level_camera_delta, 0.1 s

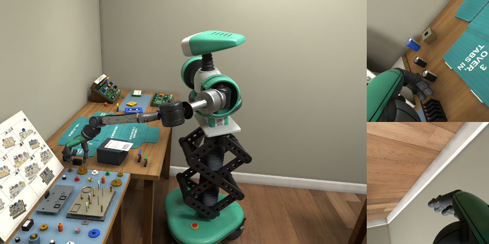R 351 1095 1814, 99 1 -12, 7 75 66, 96, tips 15 -12 123, 21 106 124, 4 106 125, -13 107 122, -28 104 102. L -431 722 1122, -1 99 -14, 99 0 -11, 52, tips 14 -14 124, 24 -81 126, 7 -80 125, -10 -40 66, -21 -39 59. Base. Camera 1546, 3 41 91, 100 -7 0

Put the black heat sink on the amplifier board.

R500500500t500500500i500500500m500500500r500500500l500500500 L500500500500500500493t501495500i500505500m500505500r500500500l500500500 B500500500
